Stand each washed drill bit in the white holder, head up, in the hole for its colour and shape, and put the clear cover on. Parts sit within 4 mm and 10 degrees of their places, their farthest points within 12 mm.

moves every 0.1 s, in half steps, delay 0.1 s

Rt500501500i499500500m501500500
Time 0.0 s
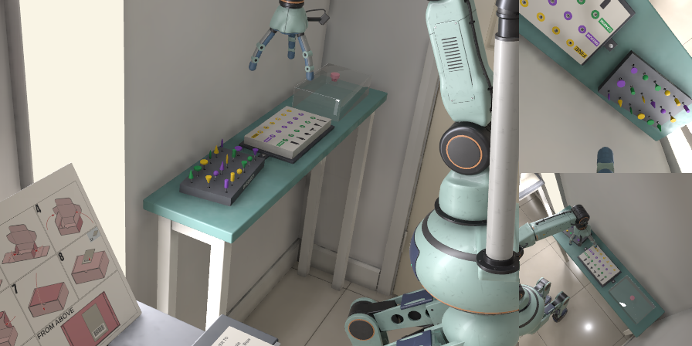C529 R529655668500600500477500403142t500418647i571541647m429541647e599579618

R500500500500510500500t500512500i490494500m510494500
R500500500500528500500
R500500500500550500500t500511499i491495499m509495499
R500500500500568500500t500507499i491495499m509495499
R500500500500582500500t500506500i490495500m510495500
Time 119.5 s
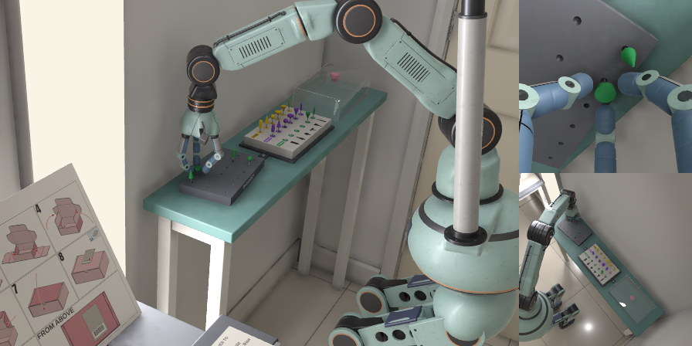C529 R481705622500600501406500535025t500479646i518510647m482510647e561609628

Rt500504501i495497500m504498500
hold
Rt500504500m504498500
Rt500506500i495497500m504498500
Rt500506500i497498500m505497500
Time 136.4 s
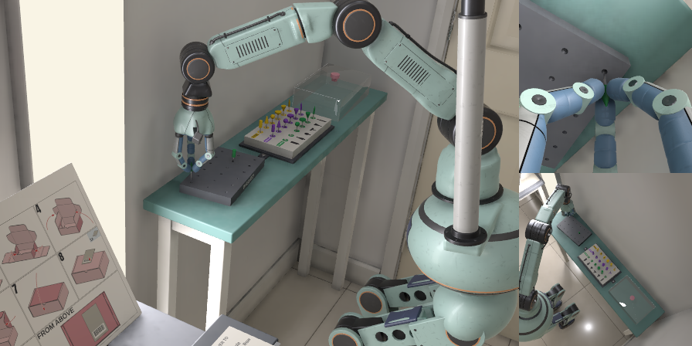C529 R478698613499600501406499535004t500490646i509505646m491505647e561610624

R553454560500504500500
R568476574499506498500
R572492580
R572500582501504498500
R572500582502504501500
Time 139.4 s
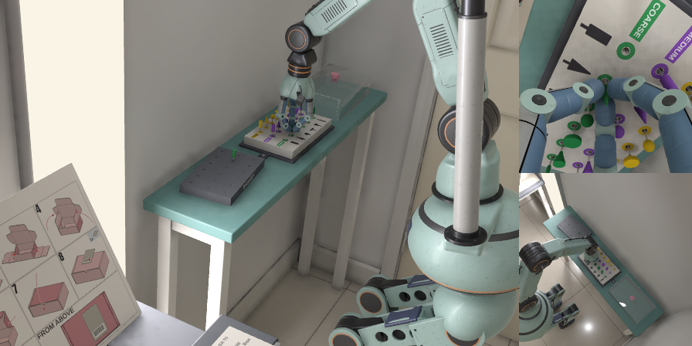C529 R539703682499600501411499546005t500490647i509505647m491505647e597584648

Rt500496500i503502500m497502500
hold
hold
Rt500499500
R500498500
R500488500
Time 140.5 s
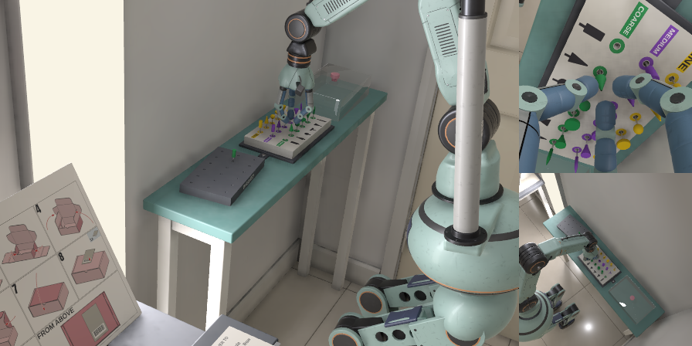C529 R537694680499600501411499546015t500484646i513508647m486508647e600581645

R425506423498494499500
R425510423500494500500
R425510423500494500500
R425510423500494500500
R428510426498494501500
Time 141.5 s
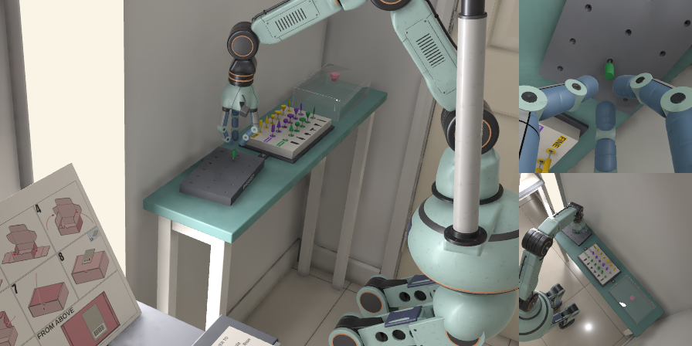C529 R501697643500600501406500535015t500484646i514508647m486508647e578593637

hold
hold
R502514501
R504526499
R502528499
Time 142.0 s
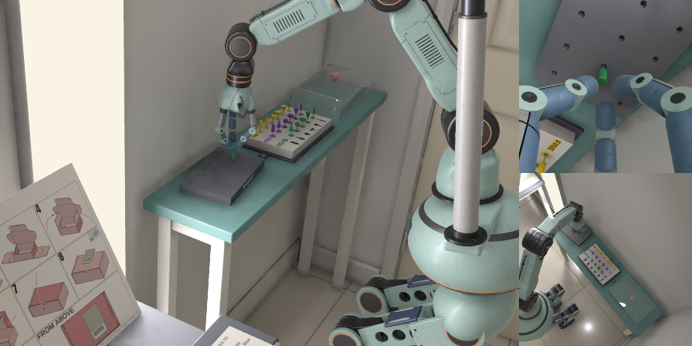C529 R501698643500600500406500535015t500484646i514508647m486508647e578593637

R502524501
R502518501
R500510500
hold
hold
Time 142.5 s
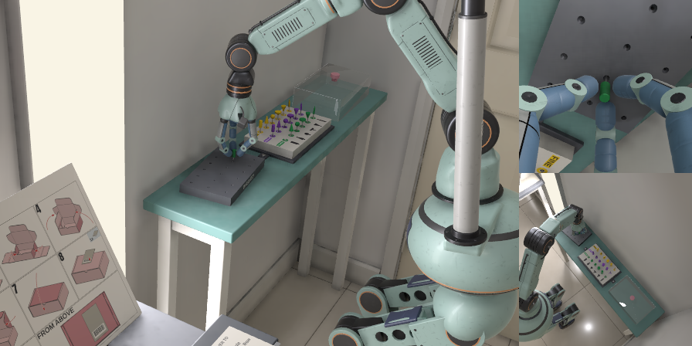C529 R502703643500600500406500535015t500484646i514508647m486508647e576595637

Rt500505500i496497500m504497500
hold
Rt500505500i495497500m504497500
Rt500505500i495497500m505497500
Rt500501500i499500500m501500500
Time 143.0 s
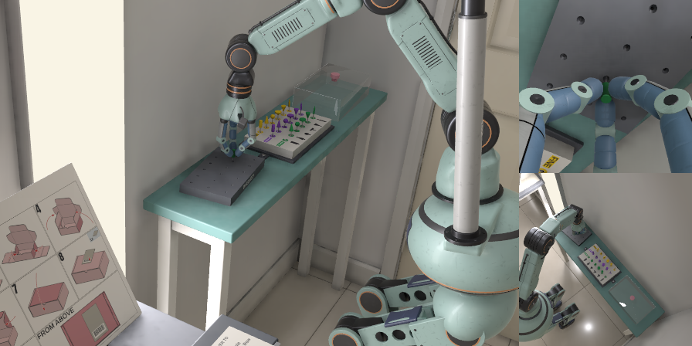C529 R501704643500600500406500535007t500489647i510506647m489506647e576595637

Rt500503498i495497497m505497497
Rt500504497i494496495m507497495
R500492500
R500476500i494497497m506497497
R500456500i494498497m505497497
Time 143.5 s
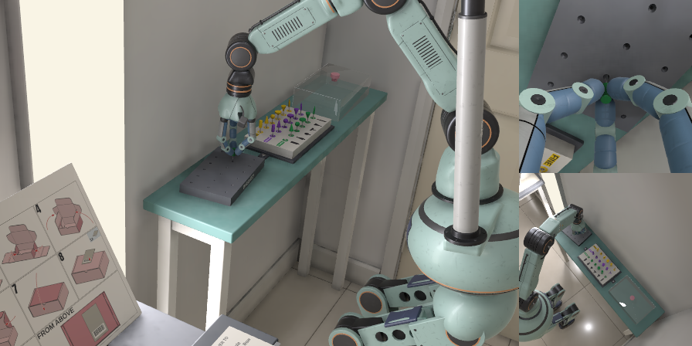C529 R501702643500600500406500535005t500490646i510505646m491505646e576595637

R503440503500502500500
R521438519500506500500
R541444537500506500500
R559466555500506500500
R567486564501506498500
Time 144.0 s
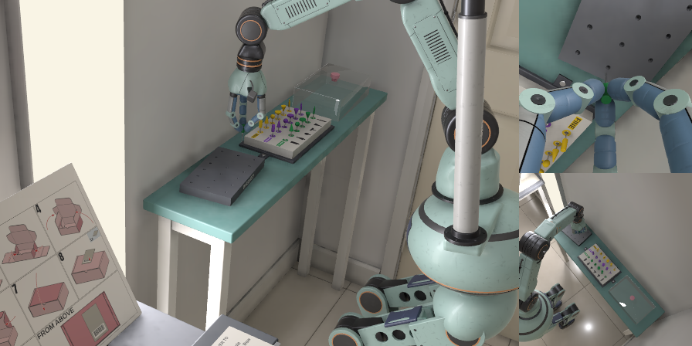C529 R506688647499600500408499538005t500490646i509505646m490505646e585588638

R572498567501506498500
R572500565500506500500
R572502567500506500500
R569506564501504498500
R557520553501504498500
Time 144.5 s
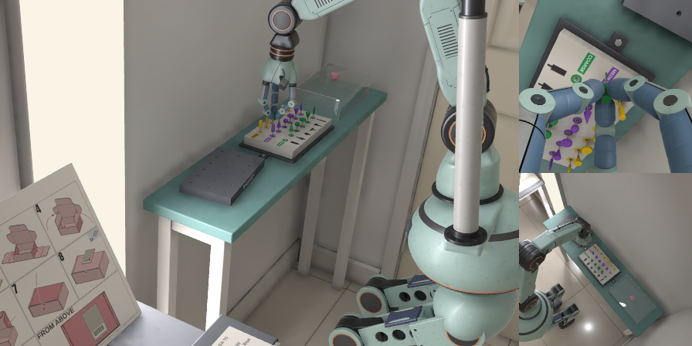C529 R527687667499600500410499544005t500490646i509505646m490505646e598581641

R544532540502506499500
R523534521
R507530506
R498516499
R500506500
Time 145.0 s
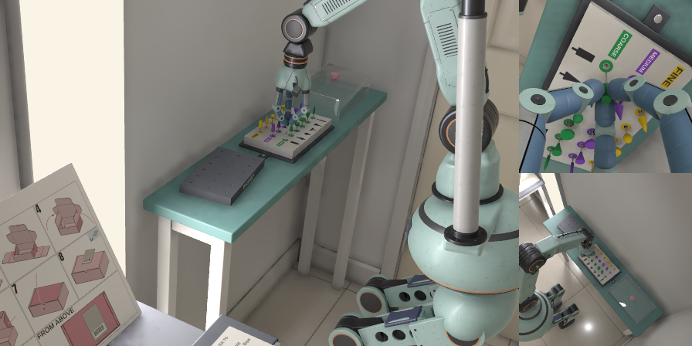C529 R535695674500600500411499546005t500490646i509505646m490505646e600581643

hold
R500500500
hold
R498510499
R498520499
R500522500
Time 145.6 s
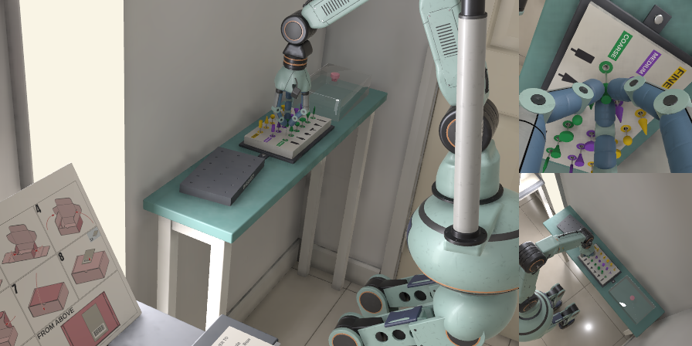C529 R535696674500600501411499546005t500490646i509505646m490505646e599582644

R500522500
R500520500
R498516499t500502499i496497498m504498498
R500508500t500501499i499499499m501499499
Rt500499500i501501500m499501500
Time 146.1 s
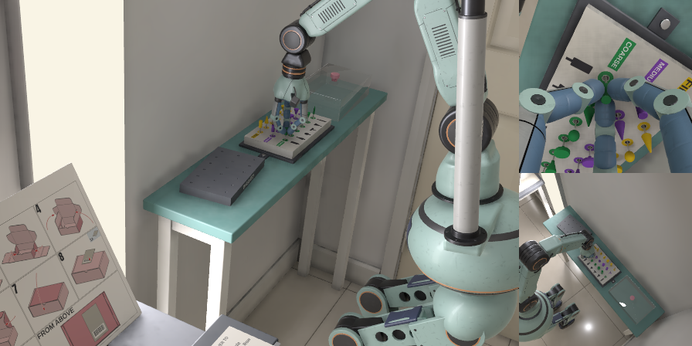C529 R535701674500600501411500546005t500490646i509505646m490505646e596583645

Rt500497500i503502500m497502500
Rt500497500
hold
Rt500498500
R500488500i501501500
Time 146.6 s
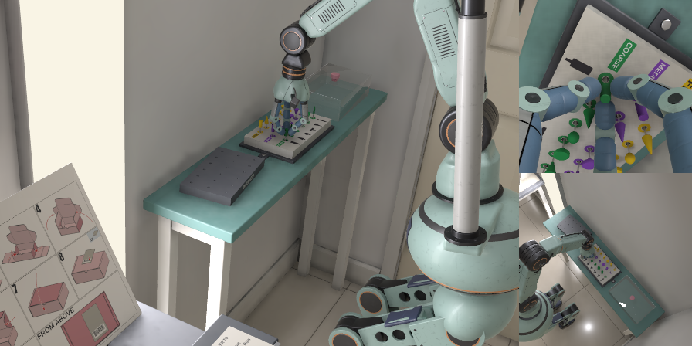C529 R535702674500600501411499546011t500487646i512507646m488507646e596583645

R500472500t500493500i506503500m495503500
R501450504t500487500i511506500m490506500
R506434514i510506500
R518442543500490500500
R530458574500480500500
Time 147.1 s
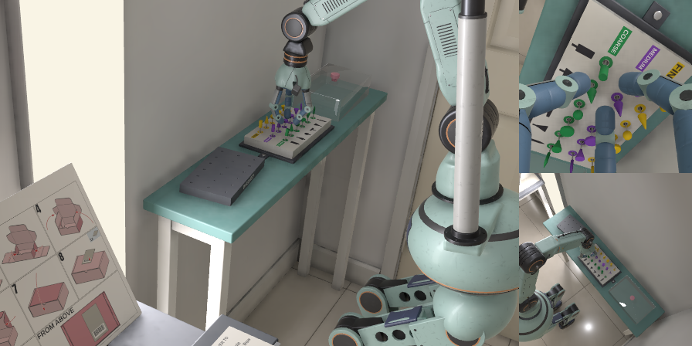C529 R536691675500600501411499546031t500475646i520511646m480511646e601581643

R538478591500474500500
R540494596500470500500m499501500
R542502598501468498500
R540502597502470499500
R540500596502470499500
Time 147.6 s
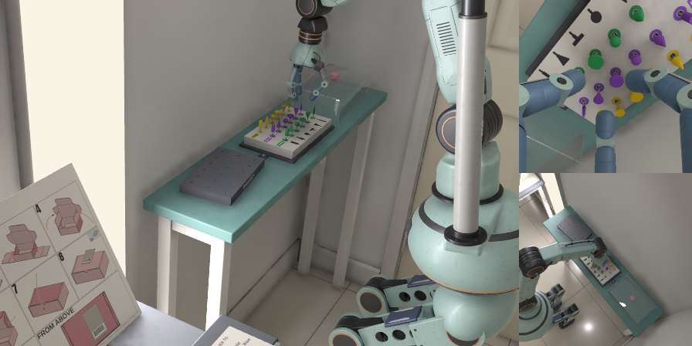C529 R546686699499600500403499523038t500473646i523513646m477513646e603581648

R542500598502468499500
R540500597502468501500
R540500597500470500500
R540500596502470499500
R540502596502468499500
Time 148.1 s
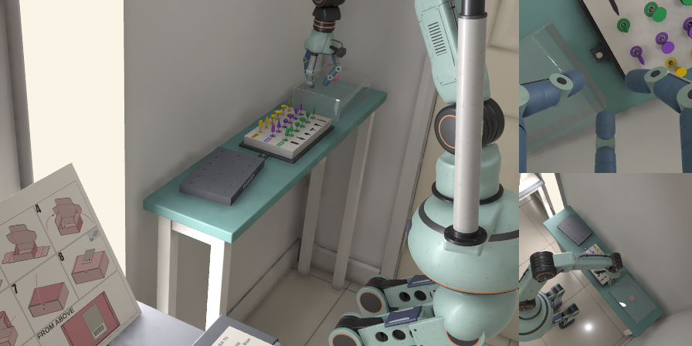C529 R556686723499600500400499496038t500473646i523513646m477514646e602586661

R540500597502468501500
R540500597502470501500
R540500591502470499500
R536500584502468499500
R528500569502468501500
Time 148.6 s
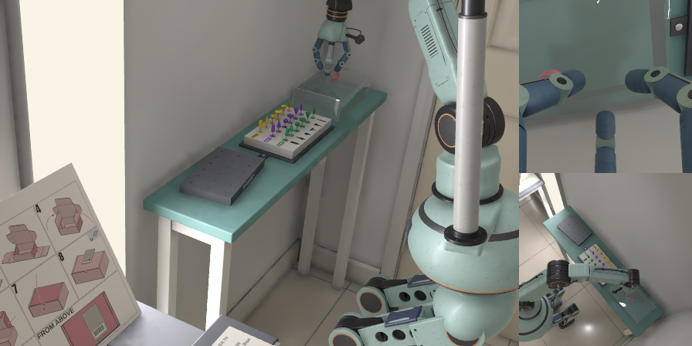C529 R568686753500600500407500464038t500473646i523513646m477514646e602595677

R521500550502472501500
R510500524502484501500
hold
hold
R500500500501500498500
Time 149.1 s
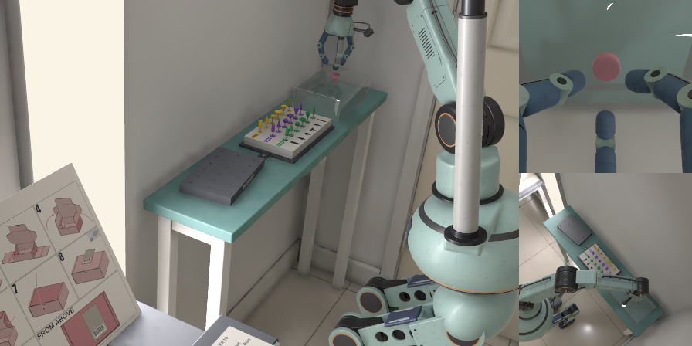C529 R573686764499600500415499447038t500473646i523513646m477514646e603601684

hold
R503504497
R510510495
R509516497
R504522499
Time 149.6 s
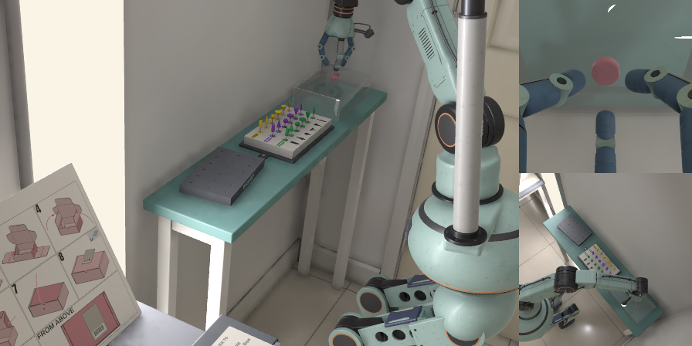C529 R574687763500600501415500447038t500473646i523513646m477514646e603601684

R501528498
R500532500
R500528500
R500518500
R500508500
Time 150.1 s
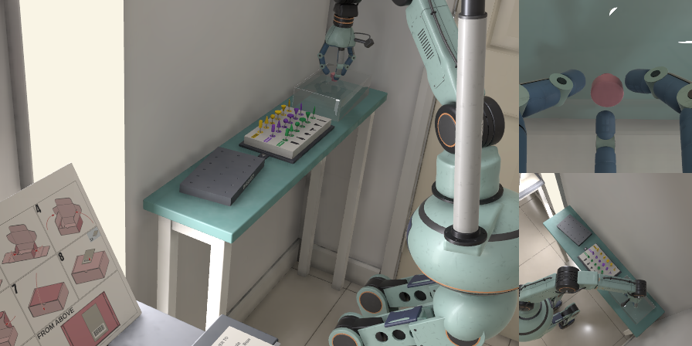C529 R575693763500600500415500447038t500473646i523513646m477514646e602602685

hold
hold
Rt500504500i496498500m504498500
hold
Ri496498500m504498500
Rt500504500i496498500m504498500
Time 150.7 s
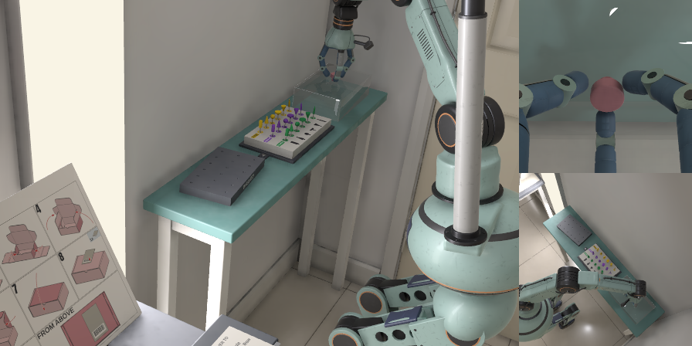C529 R575695763500600501415500447033t500476646i521512646m479512646e602603686

Ri496498500m504498500
Rt500504500i499499500m504498500
Rt500504501i501500500m504497500
Rt500501501m500499500
Rt500506497i488493495m509494495
Rt500512493i480489490m517490490
R500496500i482490491
R500488500t500513493i482489490m518491490
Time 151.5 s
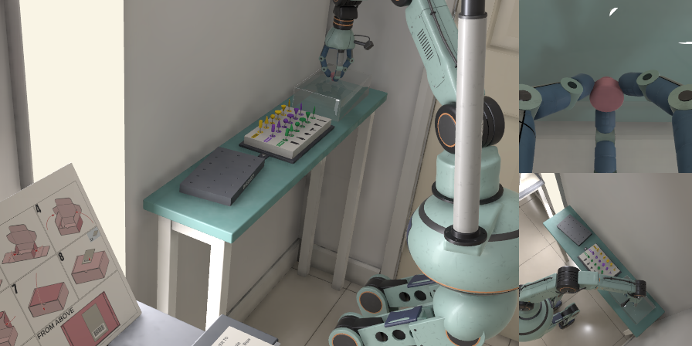C529 R575695763500600501415500447022t500481646i517510646m484509646e602603686

R500474500t500514493i481489489m519490489
R501460498t500516492i478487487m522489487
R501444498t500518490i475486484m524487484
R500432500t500519490
R492432485m524487484
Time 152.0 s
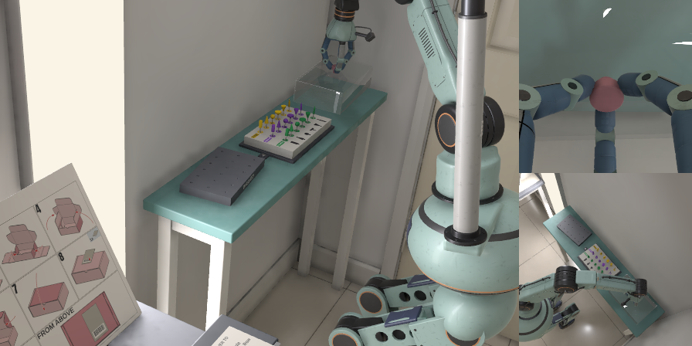C529 R575687763500600501415500447021t500482645i517510646m485508646e603600684

R478442456i475485484
R466460433
R459480421
R456496416
R456500418
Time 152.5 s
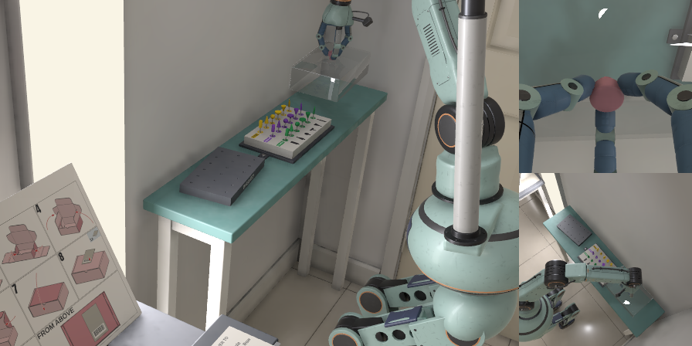C529 R568674750500600501415501447021t500482645i517510646m485508646e603592672

R456498418
R456498416498502501500
R456498416
R456498416
R456498416
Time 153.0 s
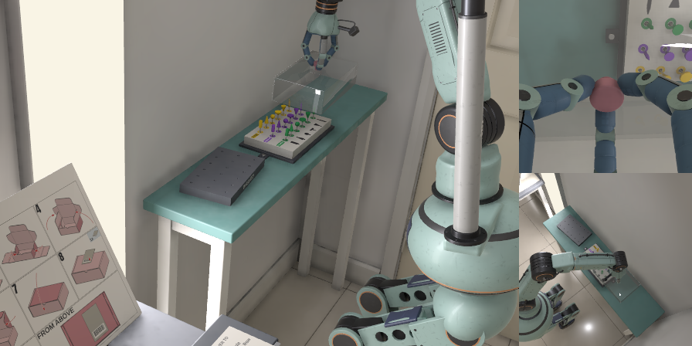C529 R555675727500600501415500448021t500482645i517510646m485508646e603585658

R458498418
R458498418
R456498418
R460506423
R470520439
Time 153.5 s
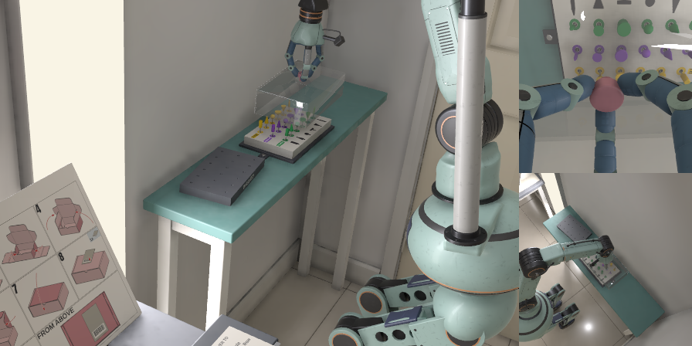C529 R543675704499600501415500447021t500482645i517510646m485508646e604581648

R480532463
R490540485
R497538497
R500526500500502500500
R502512501
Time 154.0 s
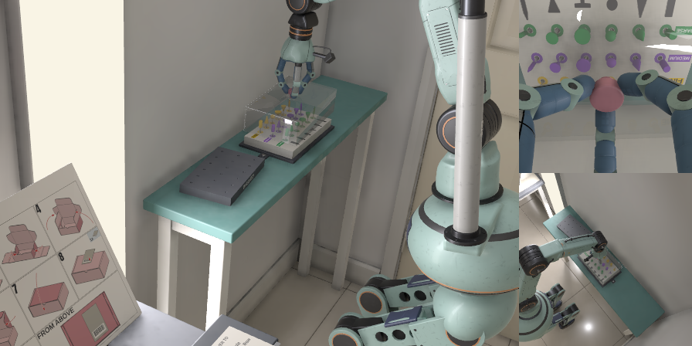C529 R538683695500600500415500447021t500482645i517510646m485508646e601582648

hold
R500500500
hold
hold
R500500500498500499500
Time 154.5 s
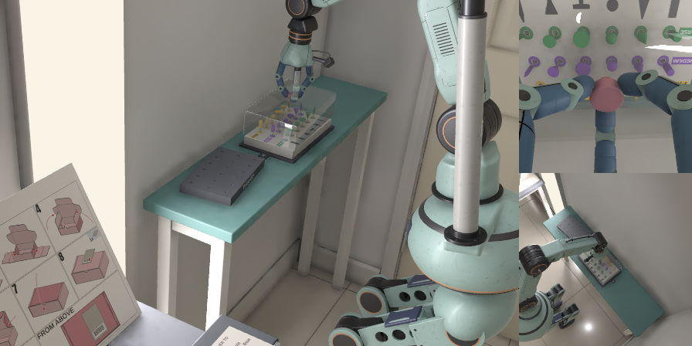C529 R538686695499600501415500448021t500482645i518510646m485508646e600582648

R501504498
R501508498498502499500
R500510500
R502510501i474486483m523486484
R502508501
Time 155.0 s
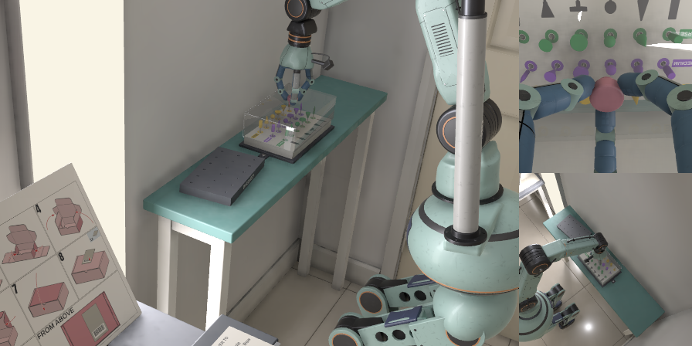C529 R538688694500600499414499449021t500482645i517510646m485508646e599583649

R500508500
R500510500
R500510500
R500508500
R500508500
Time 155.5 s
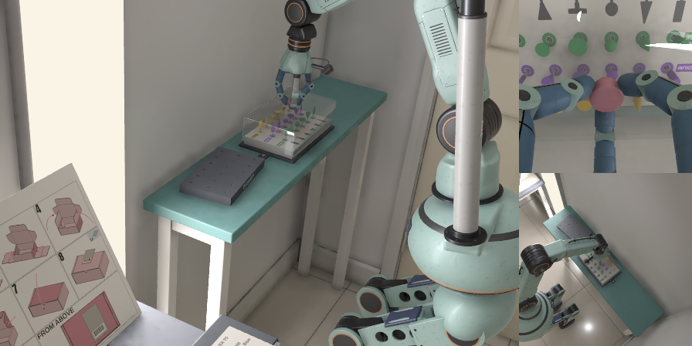C529 R538691695500600499414499449021t500482645i517510646m485508646e598583650

R500508500
R500508500
R500508500
R500508500
hold
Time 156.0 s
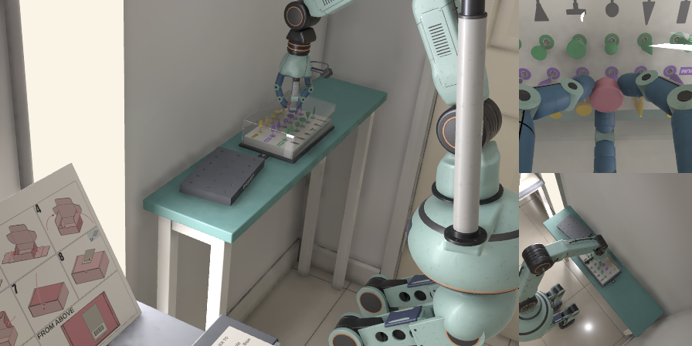C529 R538693695500600499414499449021t500482645i517510646m485508645e597584650

R500498500
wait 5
R501500498t500511495i485492493m514493493
Rt500501500i498499500m501499500
Rt500498500i502501500m498501500
Rt500496500i503502500m497502500
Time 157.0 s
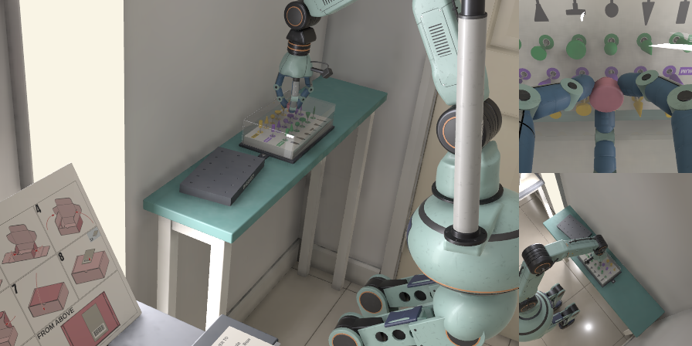C529 R538693694500600499414499449023t500480646i518510647m484509646e598584650

Rt500494500i505503500m494504500
Rt500493500i505503500m494504500
Rt500496500i503502500
hold
R500496500t500500501
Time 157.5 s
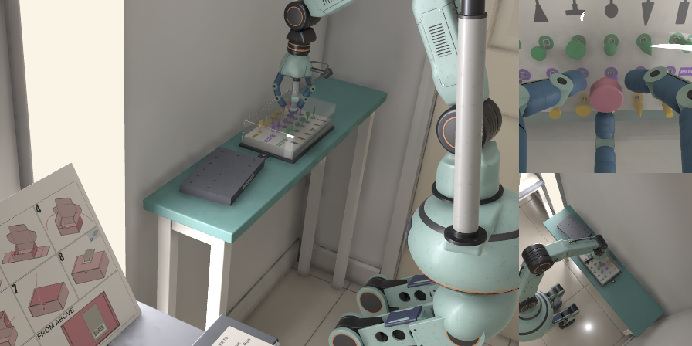C529 R538693694500600499414499449037t500473646i523513647m477513646e597584650

R500486500m500501501
R500468500
R502448499
R517436492
R542432479
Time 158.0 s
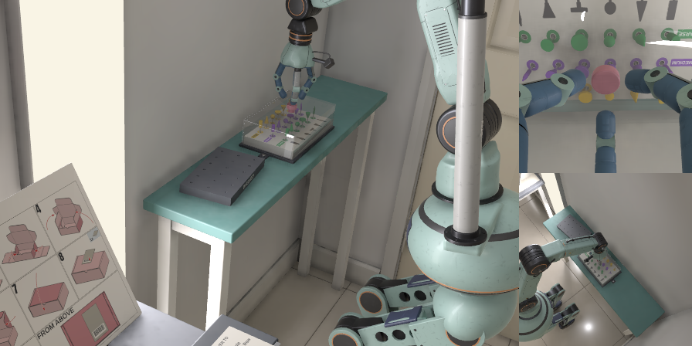C529 R539684694500600499414499449038t500473647i523513647m477514647e600582648

R557438469
R557450471
R547464476498500499500
R532478484
R517488491
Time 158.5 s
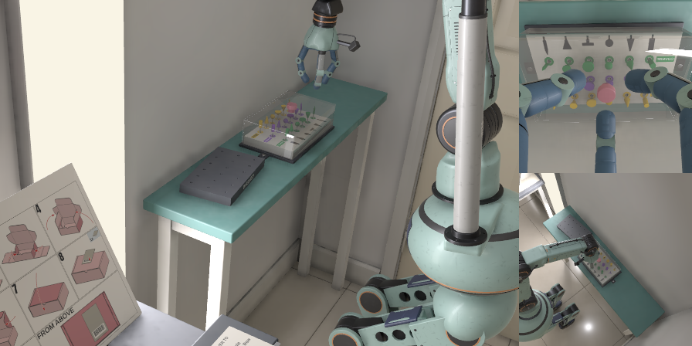C529 R552671687499600499414499449038t500473647i523513647m477514647e615575638

hold
hold
R500500500
hold
hold
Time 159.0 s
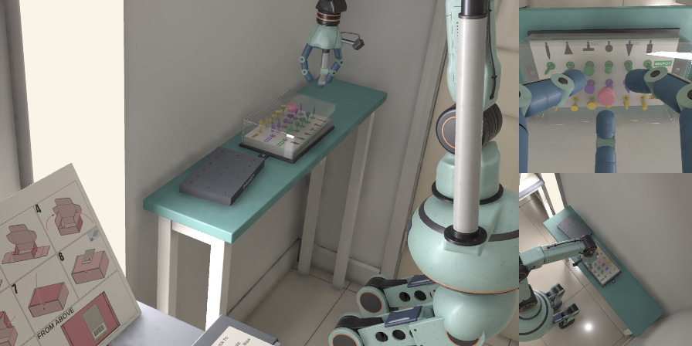C529 R554670686500600499414499449038t500473647i523513647m477514647e617575636

hold
hold
hold
hold
hold
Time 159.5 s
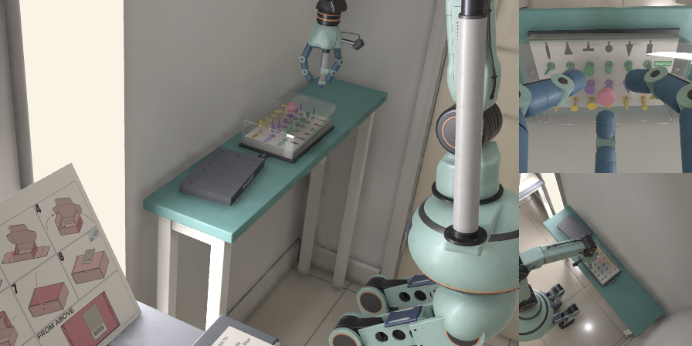C529 R554670686500600499414499449038t500473647i523513647m477514647e617575636

done
